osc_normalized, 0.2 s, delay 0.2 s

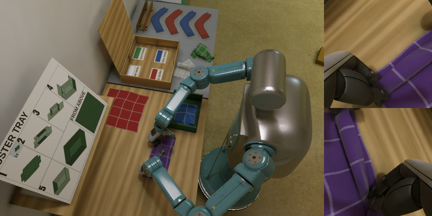R 505 103 30, -32 -19 -93, 81 46 -37, 0, tips 16 46 123, 22 55 126, 4 48 123. L 497 286 30, -40 -6 -91, -92 0 40, 0, tips 17 -47 124, 21 -56 127, 5 -40 122. Base. Camera 358 618 1256, 13 -50 -85, -97 -25 0

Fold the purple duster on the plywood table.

[-0.056, -0.002, 0.071, 0.017, -0.014, 0.013, 1.00, 0.000, 0.000, 0.000, 0.000, 0.000, 0.000, 0.000, 0.000, 0.000, -0.057, 0.003, 0.059, 0.005, -0.023, 0.001, 0.99, 0.000, 0.000, 0.000, 0.000, 0.000, 0.000, 0.000, 0.000, 0.000, 0.000, 0.000, 0.000]
